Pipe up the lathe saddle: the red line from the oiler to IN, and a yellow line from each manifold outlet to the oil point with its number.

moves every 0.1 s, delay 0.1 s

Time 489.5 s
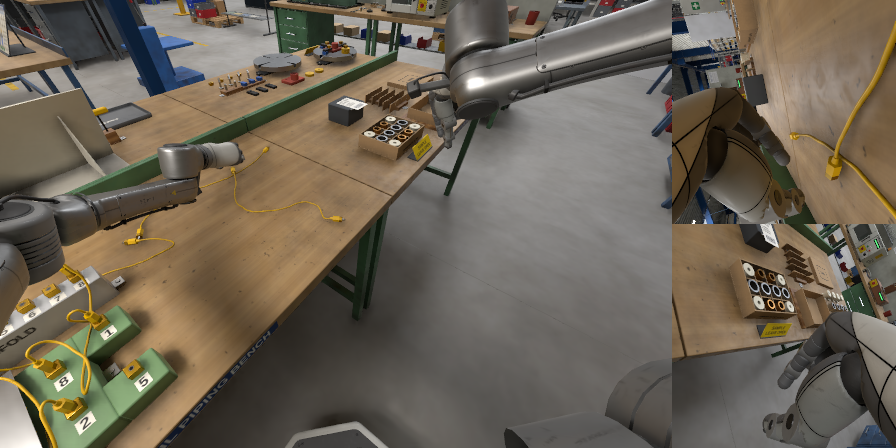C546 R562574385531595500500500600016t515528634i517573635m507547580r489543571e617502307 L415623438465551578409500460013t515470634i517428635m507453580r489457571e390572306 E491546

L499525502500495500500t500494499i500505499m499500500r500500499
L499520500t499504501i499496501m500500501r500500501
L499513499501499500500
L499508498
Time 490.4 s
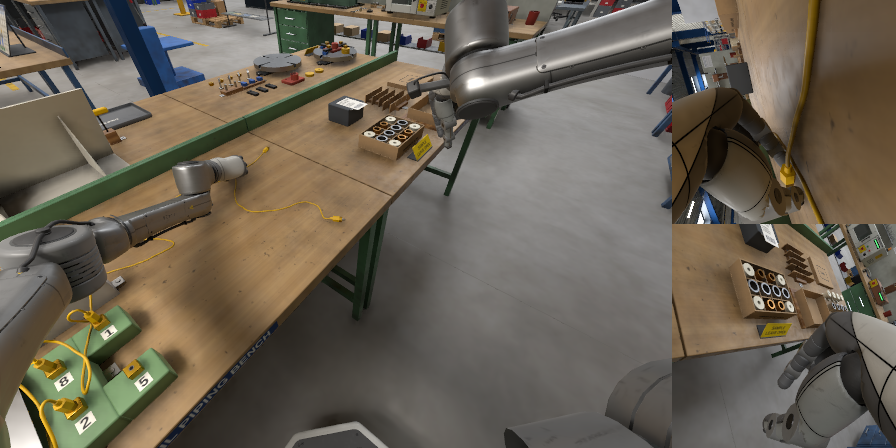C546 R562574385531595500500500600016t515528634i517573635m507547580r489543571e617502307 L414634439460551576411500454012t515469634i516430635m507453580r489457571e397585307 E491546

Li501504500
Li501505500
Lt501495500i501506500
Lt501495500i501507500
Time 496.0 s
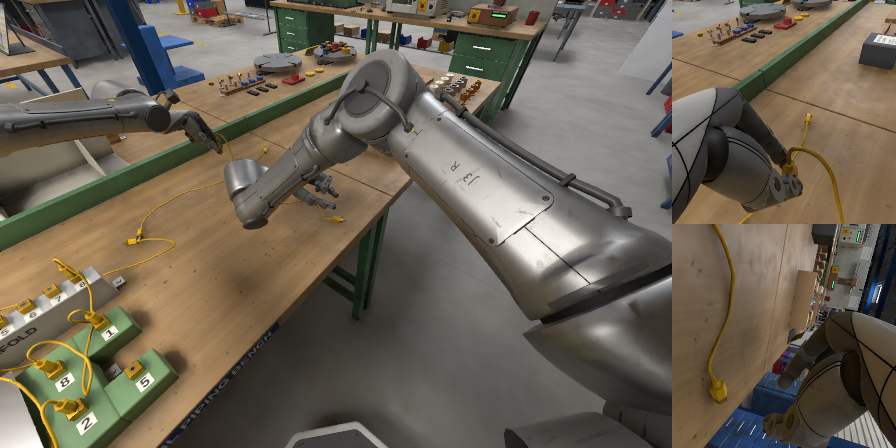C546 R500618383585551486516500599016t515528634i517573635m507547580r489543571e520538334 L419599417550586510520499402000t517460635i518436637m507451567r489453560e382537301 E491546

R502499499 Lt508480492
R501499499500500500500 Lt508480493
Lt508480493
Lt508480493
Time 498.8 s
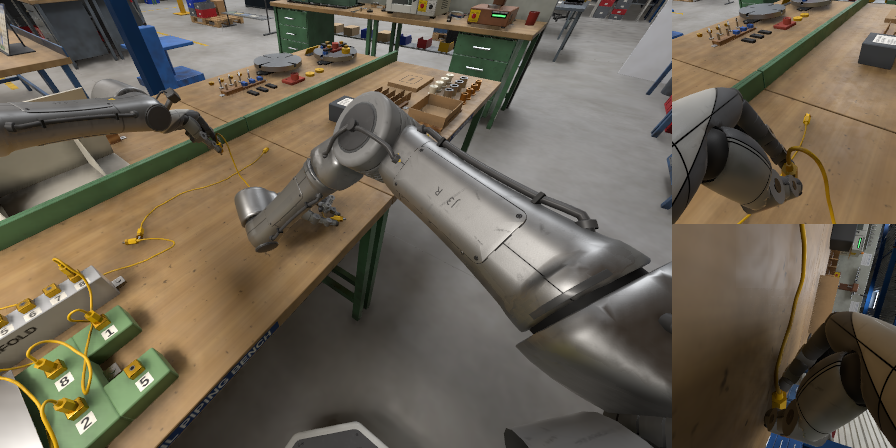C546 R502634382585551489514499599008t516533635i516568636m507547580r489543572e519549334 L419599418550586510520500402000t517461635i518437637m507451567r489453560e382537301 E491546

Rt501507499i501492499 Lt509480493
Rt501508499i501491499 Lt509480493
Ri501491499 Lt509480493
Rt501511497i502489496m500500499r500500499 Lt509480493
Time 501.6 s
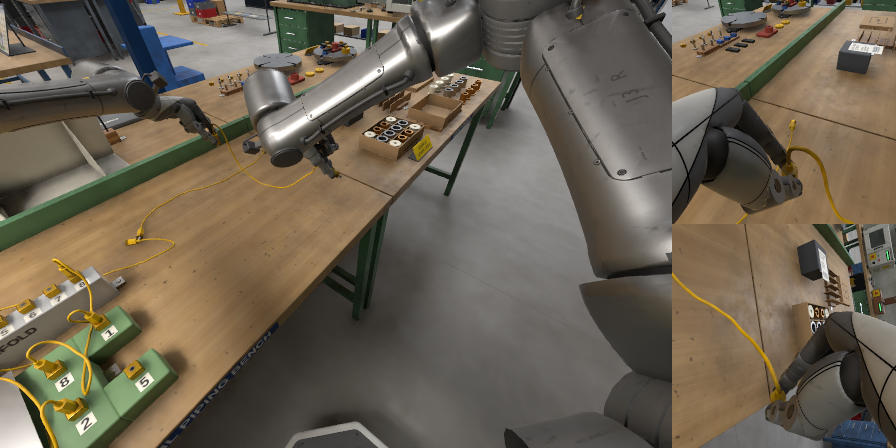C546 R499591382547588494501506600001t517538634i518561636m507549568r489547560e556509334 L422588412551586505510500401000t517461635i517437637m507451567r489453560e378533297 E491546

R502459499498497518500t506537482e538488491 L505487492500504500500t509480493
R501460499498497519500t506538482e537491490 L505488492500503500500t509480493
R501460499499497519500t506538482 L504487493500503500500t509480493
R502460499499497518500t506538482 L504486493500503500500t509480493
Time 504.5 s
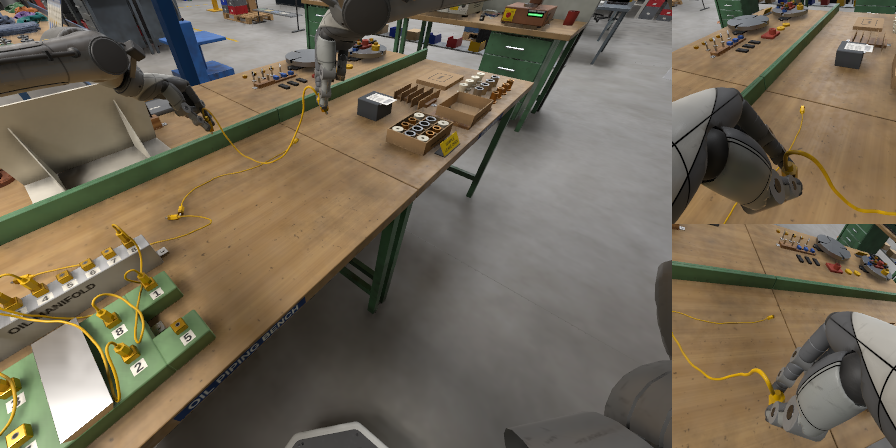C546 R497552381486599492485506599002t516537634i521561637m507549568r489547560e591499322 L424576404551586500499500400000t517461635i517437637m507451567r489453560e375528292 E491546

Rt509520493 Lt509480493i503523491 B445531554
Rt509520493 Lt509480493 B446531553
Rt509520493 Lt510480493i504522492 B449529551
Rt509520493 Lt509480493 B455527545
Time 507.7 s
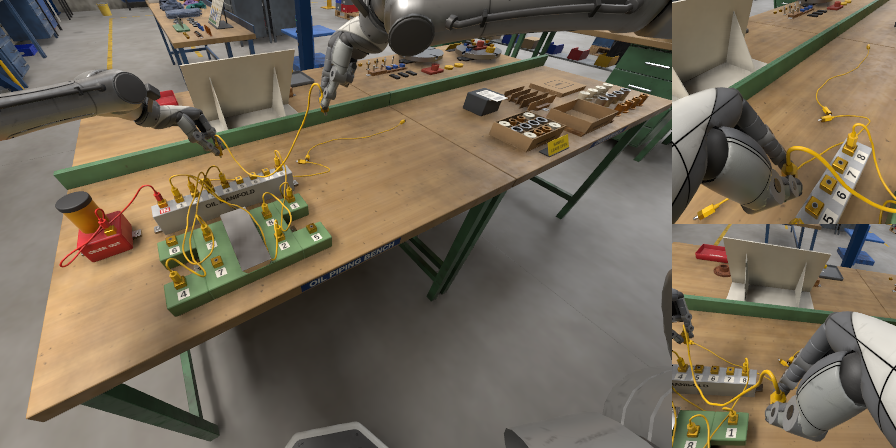C546 R497552381458590490479502598002t516537635i517561636m507549568r489547560e605509321 L425594405551586494489500401000t517461635i517437637m507451567r489454560e376540296 E491546

R502500498500499506500t509520493i503481493 L501511498t510480493i504523491
Rt510520493i502480492 L501504499500501500500t509480493
R501499499500500501500t509519493i501479491 Lt509480493
Rt509519493i503480492 Lt509480493
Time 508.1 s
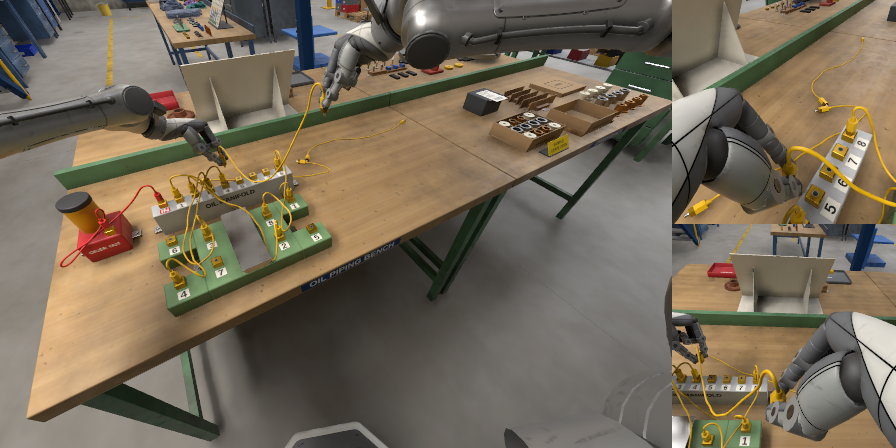C546 R498553381450586488477500597002t516538634i517562637m507549568r489547560e610512320 L425600405551586493486500401000t517461635i519437637m507451568r489454560e377544297 E491546

Rt509519494 L500499498t509480493
Rt509519494 Lt509480493
Rt509519494 Lt509480493
R499499498t509519493 L500499499t509480493
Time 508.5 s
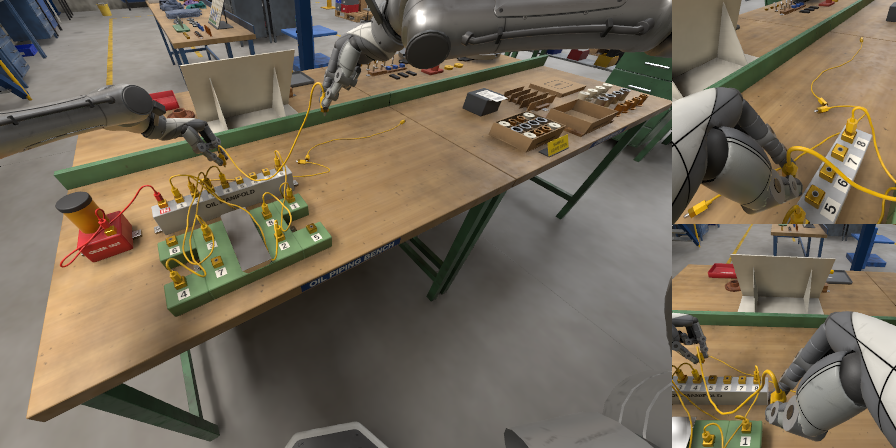C546 R498552381450586488477500597002t516538634i517562636m507549568r489547560e610512320 L425600405551586493486500401000t517461635i519437637m507451568r489454560e377544297 E491546

Rt509519493 Lt509480493
Rt509519493 L500499498t509480493
Rt509519494 Lt509480493
Rt509519494 Lt509480493
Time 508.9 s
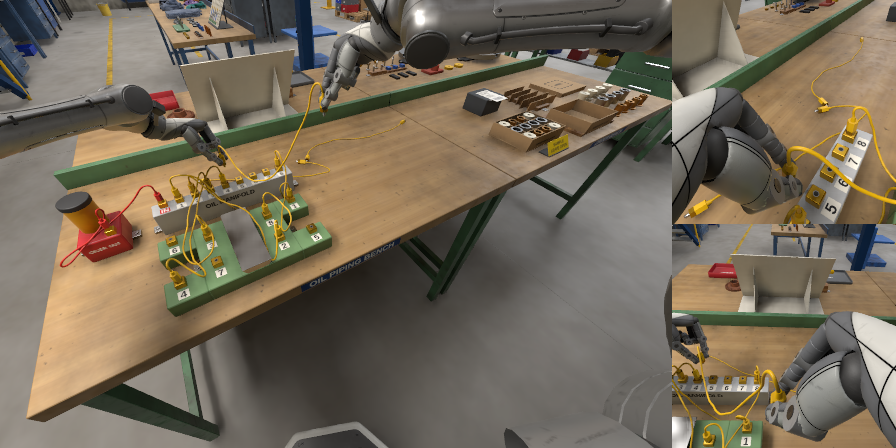C546 R498552381450586488477500597002t516538634i517562636m507549568r489547560e609512320 L425600405551586493486500401000t517461635i519437637m507451568r489454560e377544297 E491546

Rt509519494 Lt509480493
Rt509519493 L506502498t509480493
Rt509519493 L513508497t509480493
Rt509519493 L518512496t509480493
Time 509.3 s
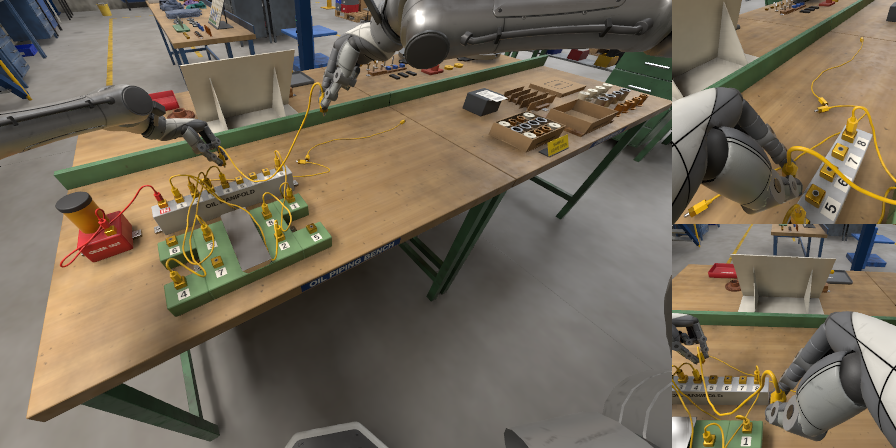C546 R498552381450586488477500597002t516538634i517562636m507549568r489547560e609512320 L425601404551586493486500401000t517461635i519437637m507451568r489454560e377544297 E491546

Rt509519494 L519512496500500501500t509480493
Rt509519494 L513510496t509480493
Rt509519494 L506507497t509480493
Rt509519493 L501506498t509480493
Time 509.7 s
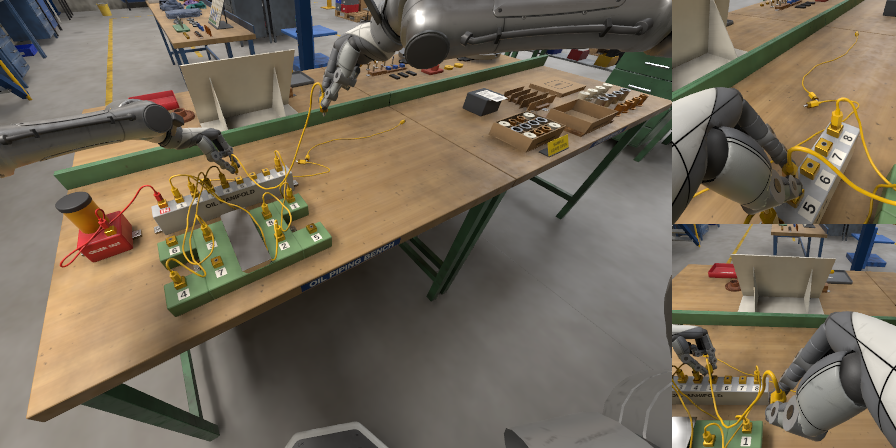C546 R498552381450586488477500597002t516538634i517562636m507549568r489547560e609512320 L432606403550586492485500401000t517461635i519437637m507451568r489454560e378545298 E491546

Rt509519493 L500505499t509480493
Rt509519493 L500505499t509480493
Rt509519494 L501504499t509480493
Rt509519494 L501502498t509480493
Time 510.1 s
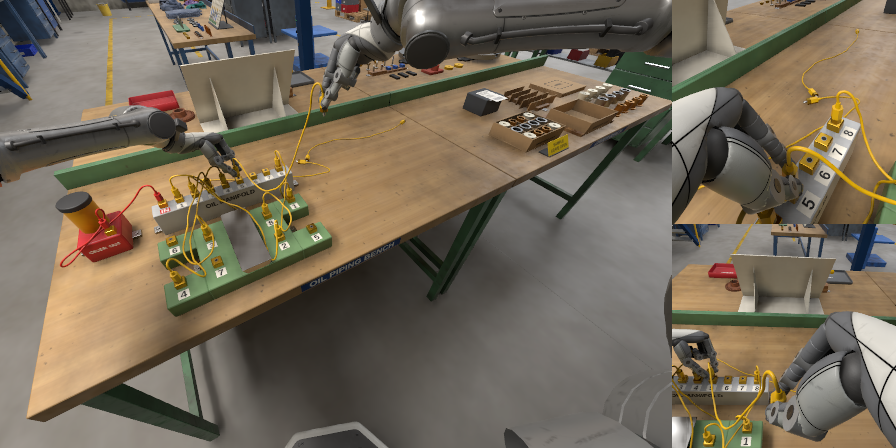C546 R498552381450586488477500597002t516538634i517562636m507549568r489547560e609512320 L432609403550586492486500401000t517461635i519437637m507451568r489454560e378547299 E491546

Rt509519494 Lt510476491i503526489
Rt509519493 Lt510472489i504530487
Rt509519493 Lt511469486i506533484
Rt509519493 Lt511465483i508537481
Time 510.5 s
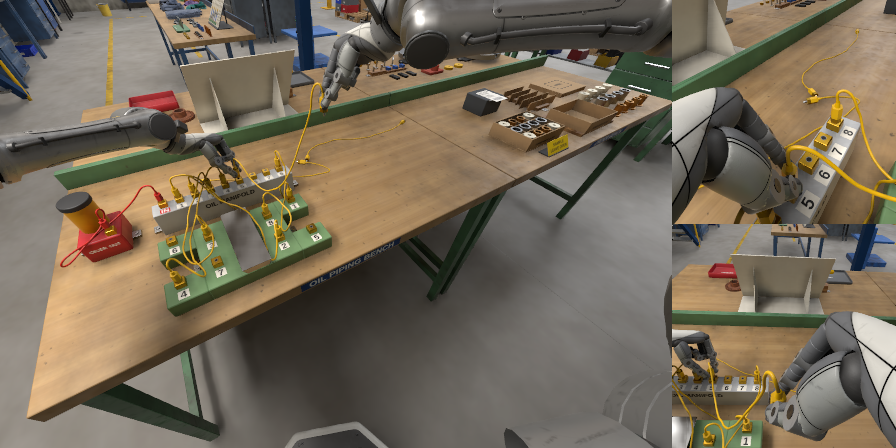C546 R497552381450586488477500597002t516538634i517562636m507549568r489547560e609513321 L432609404550586493486500401000t517461635i517437637m507451568r489454560e378547299 E491546

Rt509519494 Lt511461480i509540478
Rt509519494 Lt511461480
Rt509519494 L500503498t511462480
Rt509519494 L500506498t511462480
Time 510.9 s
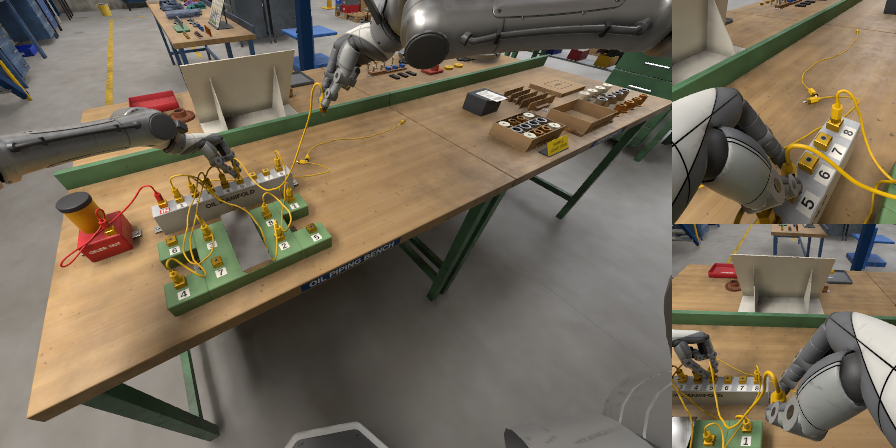C546 R497552381450586488477500597002t516538634i517562636m507549568r489547560e609512321 L432609404550586493486500401000t517460634i517437637m507451568r489454560e378547299 E491546

Rt509519493 L500508498t511462481
Rt509519493 L500510498t511463481
Rt509519494 L500512498t511463481
Rt509519494 L500514498t511463481e504506503
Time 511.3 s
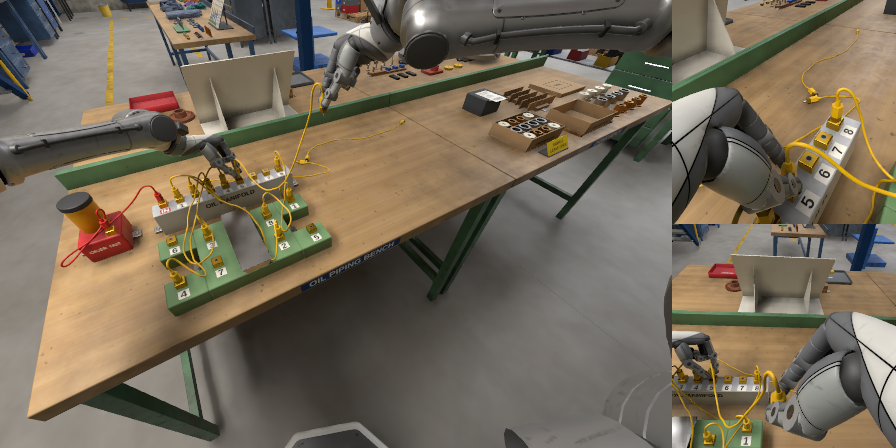C546 R497552381450586488477500597002t516538634i517562636m507549568r489547560e609513321 L432610404551586493486500401000t517459634i517437637m507451568r489454560e378548300 E491546

Rt509519494 L500514498t505462481i509542477e504505504
R499500501t509519494 Lt505462481
Rt509519494 Lt505462481
Rt509519494 Lt505462481
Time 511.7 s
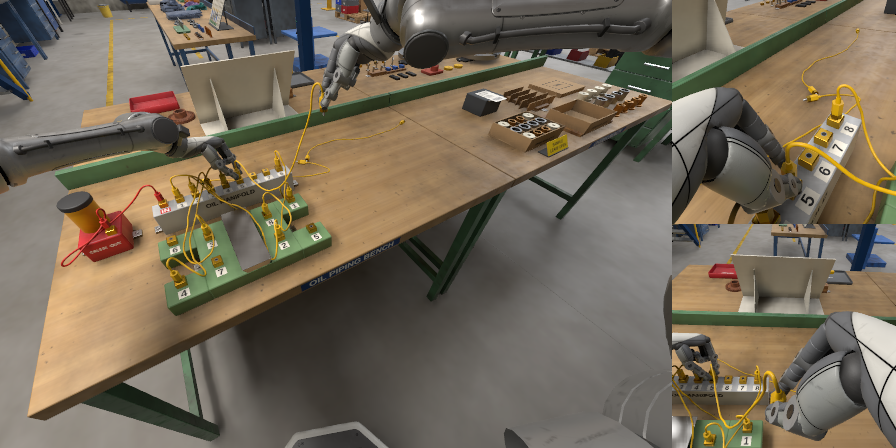C545 R497552381450586488477500597002t516538635i517562636m507549568r489547560e609513322 L432611404551586493486501401000t517459634i517437637m507451568r489454560e378548300 E491546

Rt509519493 Lt505462481
Rt509519493 L500507499t505462481
Rt509519494 L500503499t505462481
Rt509519494i504479492 L500501498t505462481
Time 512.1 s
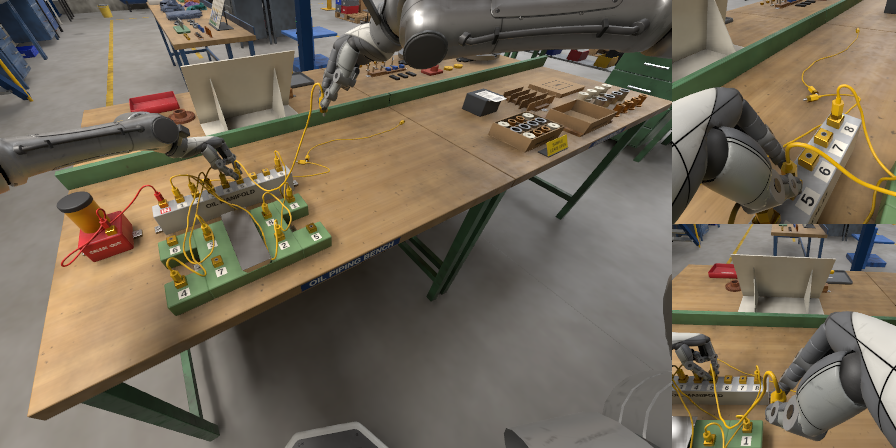C545 R497552382450586488477500597002t516538634i517562636m507549568r489547560e609513322 L432611404551586493486500401000t517460634i517437637m507451568r489454560e378548300 E491546

Rt509519494 L500500498t505462481
Rt508519494 Lt504467484i507537481m500500501r500500502
Rt509518494i502478491 L500501498t501484493i503519491m500502504r500502505
Rt509518494 Lt499504499i500499498m499502510r500503508
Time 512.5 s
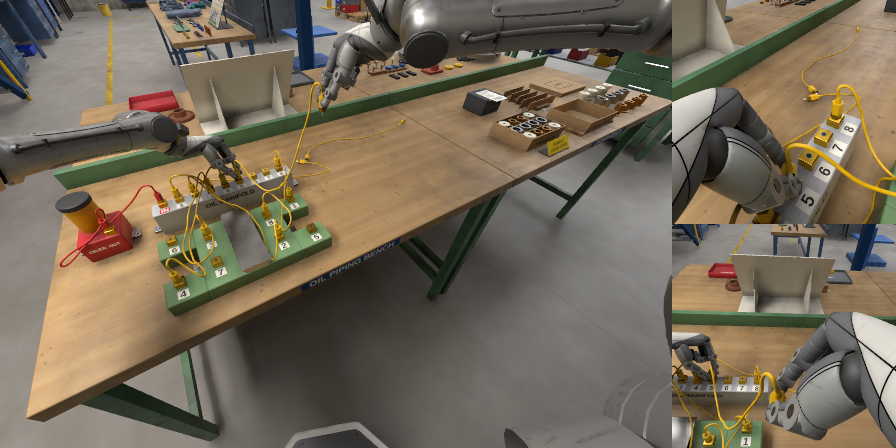C546 R497552381450586488477500597001t516538635i520562637m507549568r489547560e609512321 L432611403550586493486500401000t517460634i517437637m507452569r489454561e378547299 E491546

Rt509518494 Lt498509500i499493499m500501506r500501506
Rt509518494i500478491 Lt498510500i499492499m500500503r500501506
Rt509519494 L500499499i500492500m500500502
Rt509519494i497477490 L499496499t500502500i500497500
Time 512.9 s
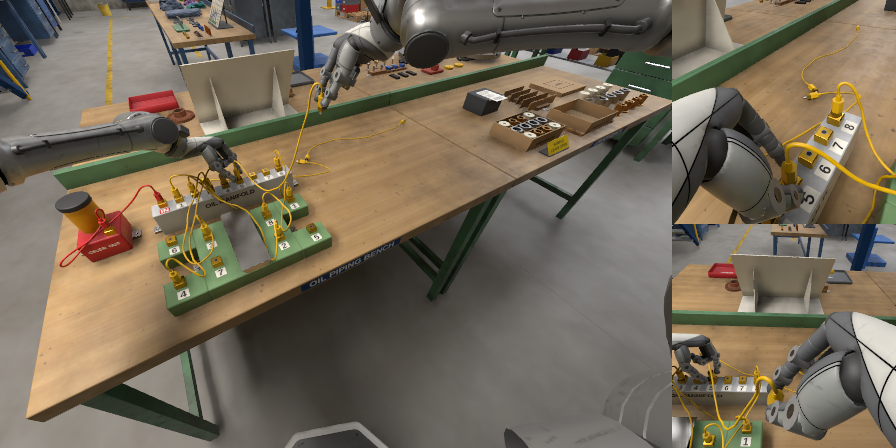C546 R497552381450586488477500597000t516538635i528560636m507549568r489547560e609512320 L432612403550586492486499401012t515469634i516430635m507453576r489456570e378547299 E491546

Rt509519493i492479490 L498493499i500501500m500500502r500500501
Rt509519493 L494487499m500500502
Rt509521493i503482493 L490480499
Rt509521493 L487473496500499502500
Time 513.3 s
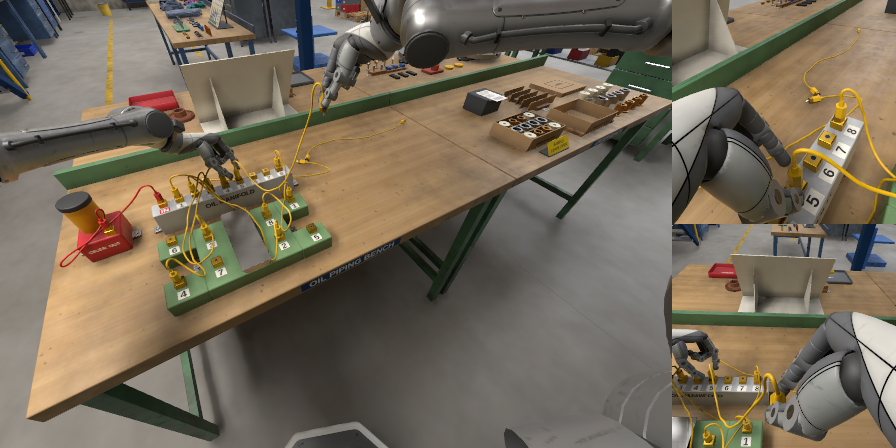C546 R497552381450586488477500597002t516537635i517561636m507549568r489547560e609512320 L430608403550586492486500401013t515470634i517429635m507454579r489457571e378547298 E491546

Rt509521493 L485467491500498504500e495477493
Rt509521493 L483463484500496507500
Rt509520493 L482461476499495510500
R500501498t509520493 L483462471498494512500
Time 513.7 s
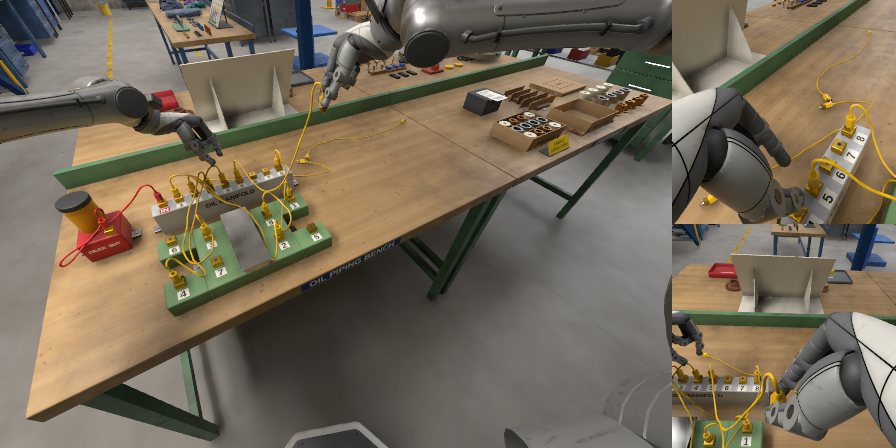C546 R497552381450586488477500597002t516537635i517561636m507549568r489547560e609512320 L423594399544590495490499400012t515470634i517429635m507454580r489457571e374536293 E491546

R499506497t509520493i503481493 L483464469498493513500
R498515495t509520493e498505504 L483470469499493514500
R496526493t509520493e499510506 L483478469498493515500
R494537491t509519493 L483485469498492516500
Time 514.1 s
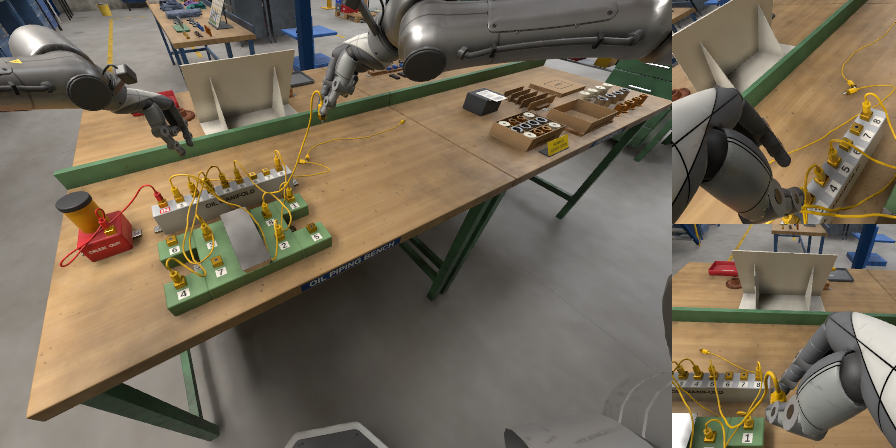C546 R497557380450586488477500597002t516538635i517562637m507549568r489547560e609513321 L414580386526597497501496400012t515470634i517429635m507454580r489457571e368521281 E491546

R493546489t509519493i504480492 L484491470498492516500
R492550488t509519494 L485494471498492516500
R492551487t509519494 L484495470497492517500
R492551486t509519494i502479492e495537513 L483495470497491517500
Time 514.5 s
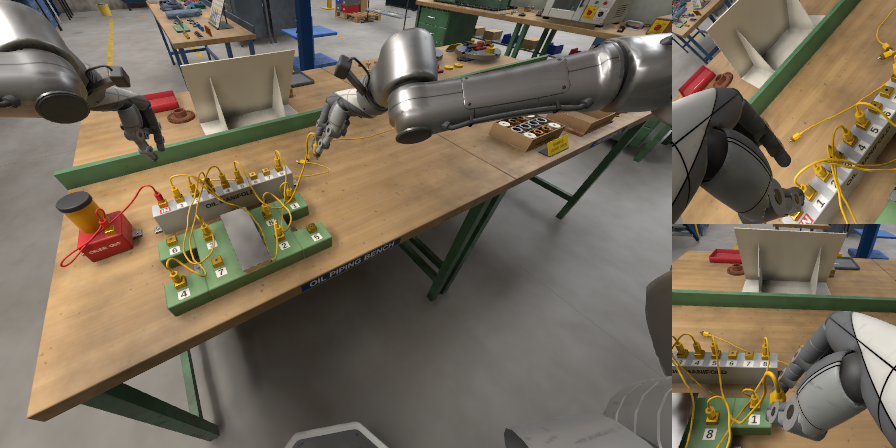C546 R493577376450586488477500597001t516538634i519562637m507549568r489547560e609524326 L406576374503600497515496401012t515470634i517429635m507454580r489457571e366515272 E491546

R491551486t509519493i501479491e494538512 L484494470497492517500
R492548487t509519493e494538510 L485495471498492516500e502490494
R493543489t502519494i504479492 L487496474498493514500e502492496
R495533492t502519493 L490497480498495511500
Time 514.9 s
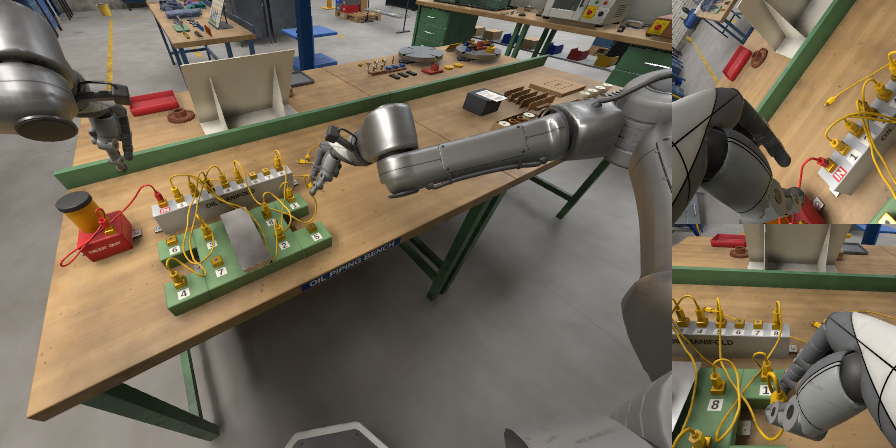C546 R489599370450586488477500597002t516538634i517562636m507549568r489547560e607540330 L398574361480598493528499404012t515470634i517429635m507454580r489457571e365511266 E491546

R497522494t502520493 L493498487498496508500
R499511496t502520494 L497499493498498505500
R500504498t502519494
Rt502519493 L500499498
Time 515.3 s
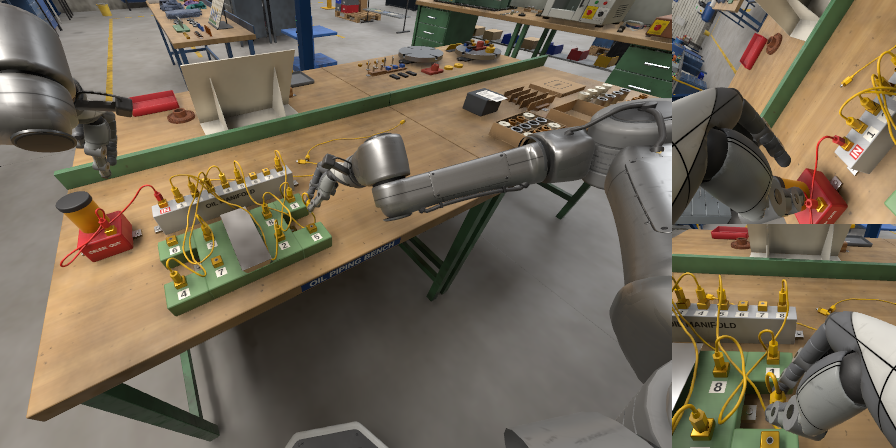C546 R488608368450586488477500597002t516538635i518562637m507549568r489547560e606550332 L395574356471595490532500405012t515470634i517429635m507454580r489457571e365510265 E491546

Rt502520493
Rt502520493
Rt502520493
Rt502520493
R501498500t502520493
Rt502520493
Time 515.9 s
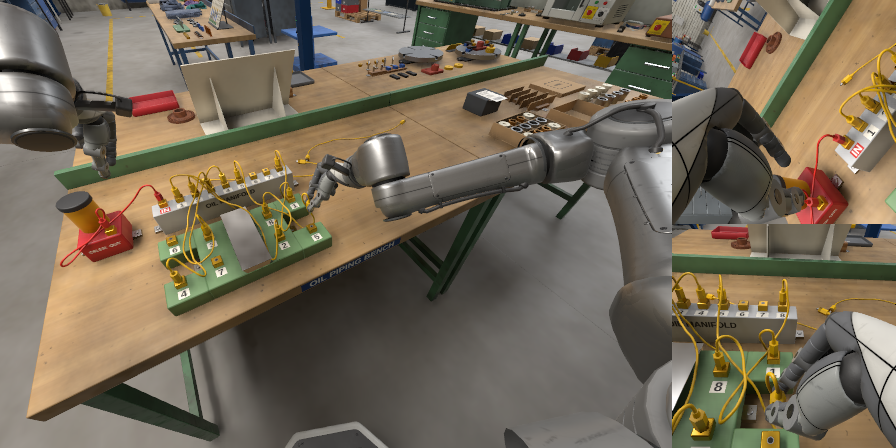C546 R488608368450586488477500597002t516538635i518562637m507549568r489547560e606550332 L395573356471595490532500405012t515470634i517429635m507454580r489457571e365510265 E491546

R501499499t502520493
Rt502520493
Rt502520493
R501500498t502520493
R501505494501500499500t502520493
R501510489502500499500t502520493
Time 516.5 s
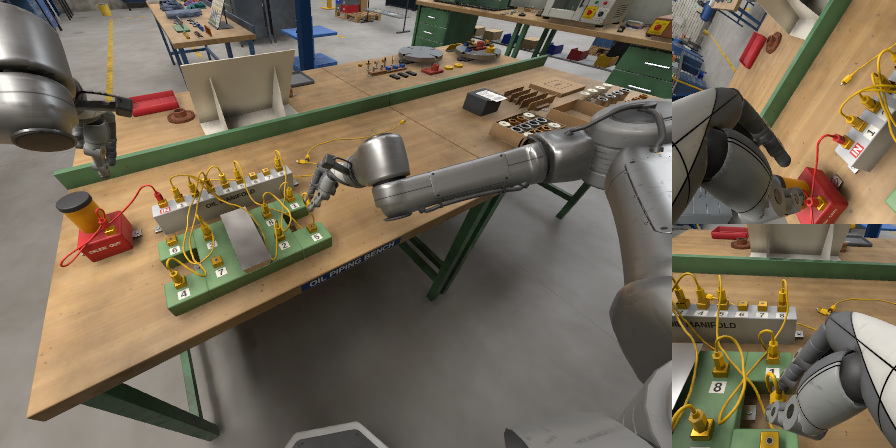C546 R488608368450586488477500597002t516538635i518562637m507549568r489547560e606550332 L395573356471595490532500405012t515470634i517429635m507454580r489457571e365510265 E491546

R501512488503500498500t502520493
R501510490t502520493
R501508494501500499500t502520493
R501507497t502520493
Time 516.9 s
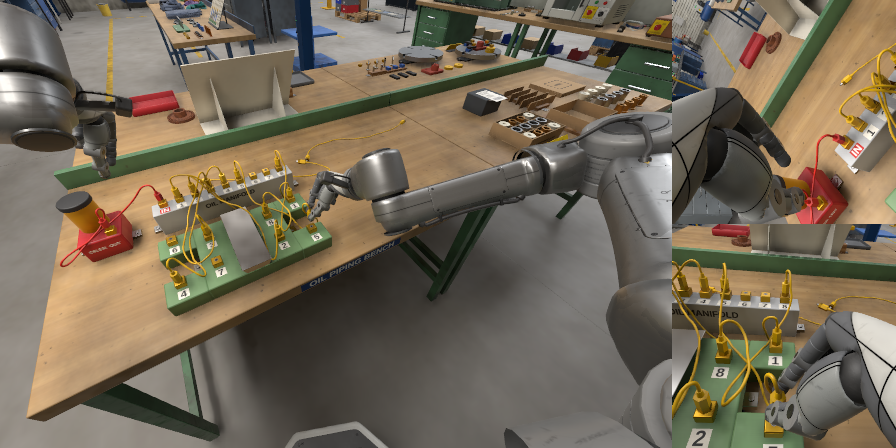C546 R488612365452587491477497597002t516538635i518562637m507549568r489547560e606554332 L395573356471595490532500405012t515470634i517429635m507454580r489457571e365510265 E491546

R501506499t502520493
R501506499t502520493
R501505499t502520493
R501504499t502520493
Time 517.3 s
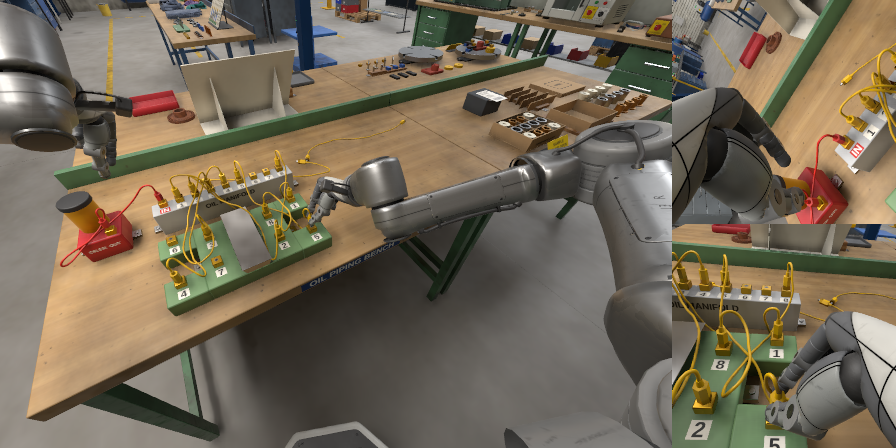C546 R489615364452588491477497597002t516538635i518562637m507549568r489547560e606557332 L395573356471595490532500405012t515470634i517429635m507454580r489457571e365510265 E491546

Rt502523491i503475489
Rt503527489i504471487
Rt504530487i505468484
Rt504533485i505465482
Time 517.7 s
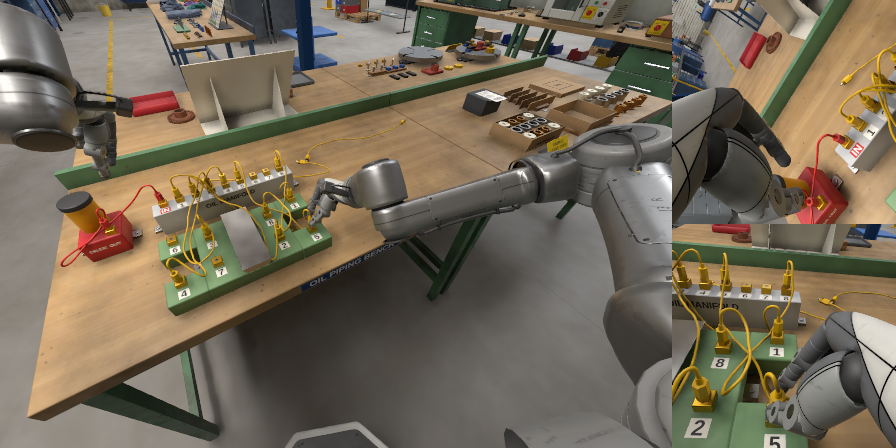C546 R489616364452587491477497597001t516538634i519562637m507549568r489547560e606558332 L395574356471595490532500405012t515470634i517429635m507454580r489457571e365510265 E491546

Rt505538481i508461478
Rt505538481i508460478
R501505499t505538481
R500507499t505538481
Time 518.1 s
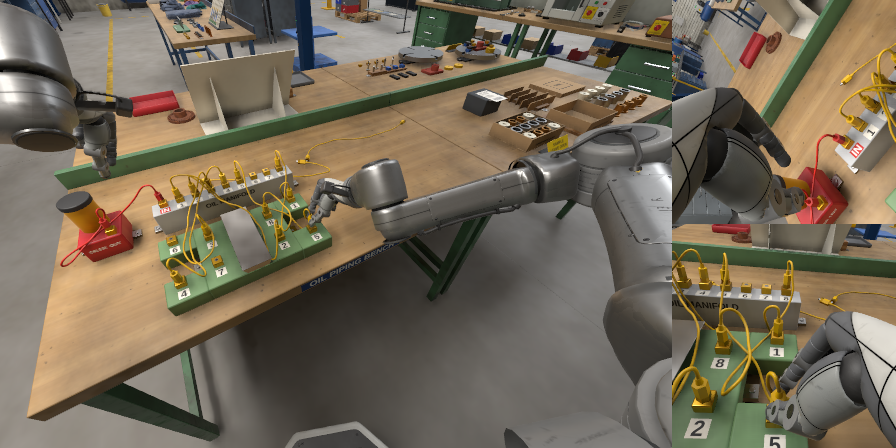C546 R489616364452587491477497597000t517539634i517562636m507549568r489547560e606558332 L395574356471595490532500405012t515470634i517429635m507454580r489457571e365510265 E491546

R501509499t505537481e498503501
R501511499500500500500t505537481
R501512499t505537481
R501511499t505537481
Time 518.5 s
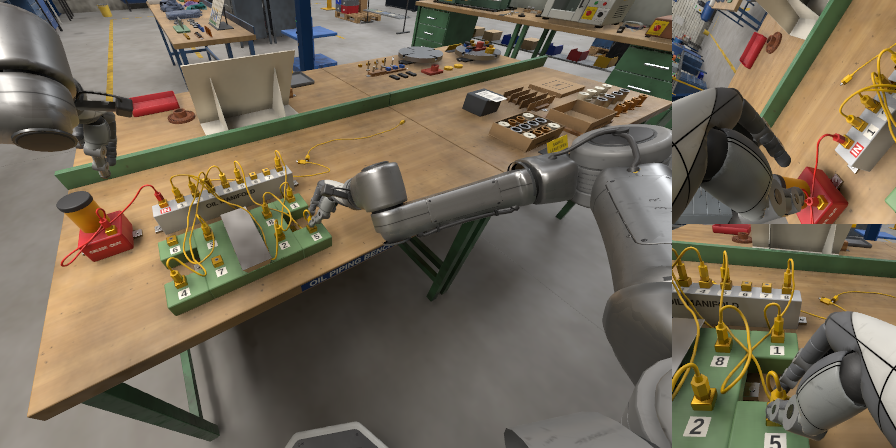C545 R488618365452587492477496597000t517540634i517562637m507549568r489547560e606559332 L395573357471595490532500405012t515470634i517429635m507454580r489457571e365510266 E491546

Rt505537482
Rt505537482
Rt505537482
Rt505537481
R501509500t505537481
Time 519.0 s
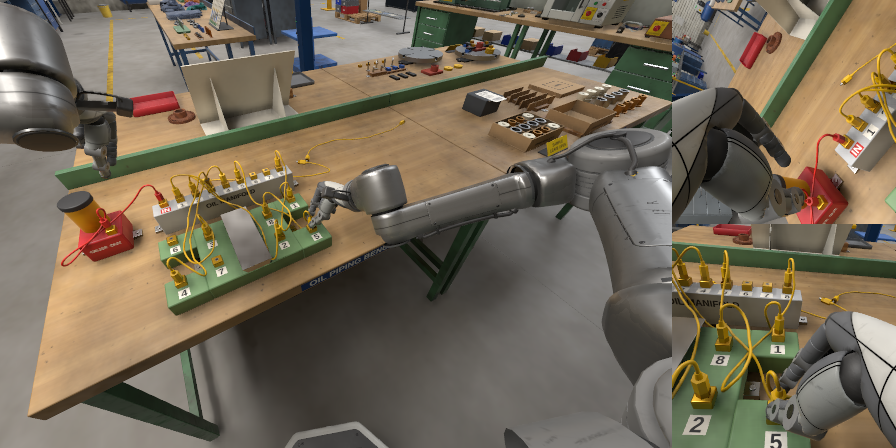C545 R488618365451587492477496597000t517539634i517562637m507549568r489547560e606560332 L395573357471595490532500405012t515470634i517429635m507454580r489457571e365510266 E491546

R501505500t505537481
R501501500t505537482
R501500500t505537481
R501500499t505537482i508460478
Rt503526489i505472487m500498503r500499503
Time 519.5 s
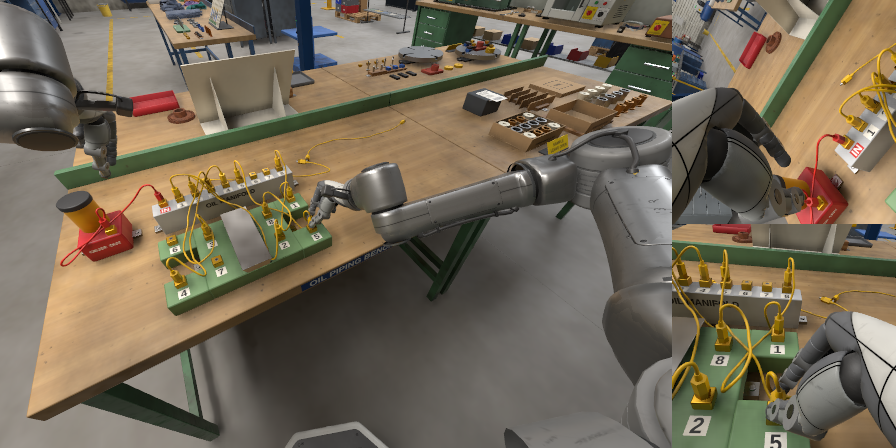C546 R488617364452587492477497597000t517539634i517562637m507549568r489547560e606559332 L395573357471595490532500405012t515470634i517429635m507454580r489457571e365510266 E491546

R501501499t500506497i501493496m500499504r500497507
Rt499493500i499507499m500499510r500498507
Rt499491500i499509499m500499509r500499506
Rt499491500i499509499r500499505
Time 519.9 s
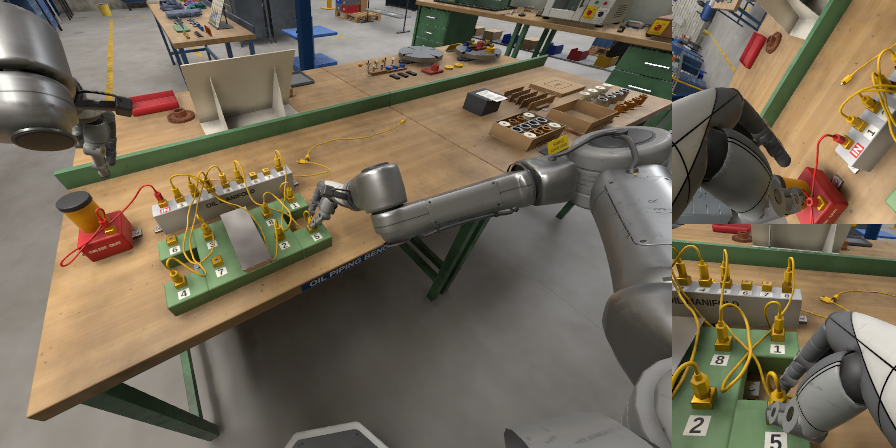C546 R488618364452587492477497597003t516537634i517564635m507548573r489544567e606559332 L395573356471595490532500405012t515470634i517429635m507454580r489457571e365510265 E491546

R501498499t499496500i499505500m500500502
R503495500i499503500m500500501
R505491500t500501501i500500501
R509484500t500501500
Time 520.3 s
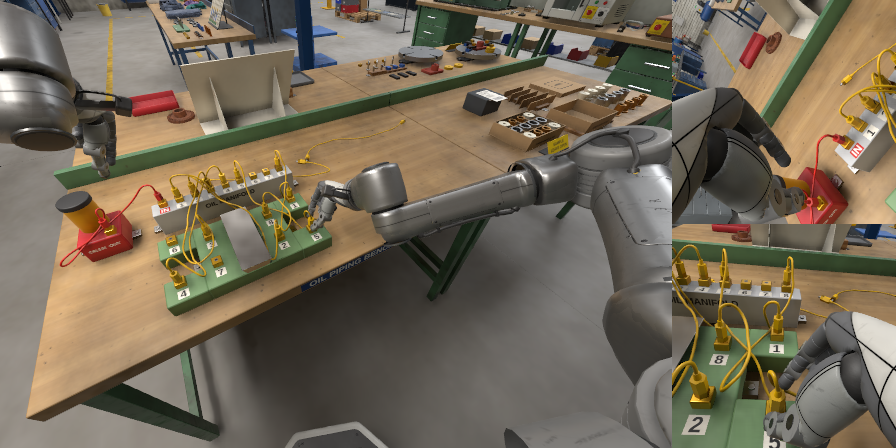C546 R489617364452587492477497597014t515529634i516572635m507547579r489543572e606558332 L395573356471595490532500405012t515470634i517429635m507454580r489457571e365510265 E491546

R514477501500500499500t500501500i500498500
R520471503500500498500e513467492
R525468505500501496500
R531466507500502493500
